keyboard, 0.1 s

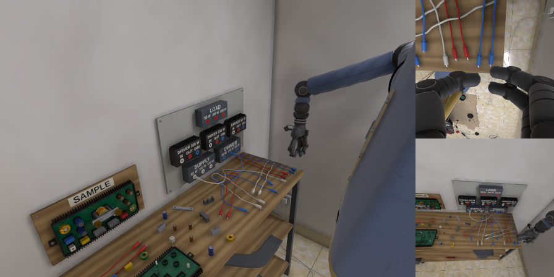R 447 656 1192, -8 98 -17, 72 18 67, 13, tips 0 -19 159, 15 17 160, -15 17 160. Base. Camera 750, -2 40 92, 100 6 0

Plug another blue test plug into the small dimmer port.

> a2 f11 w2 i1 e1 l1 x1
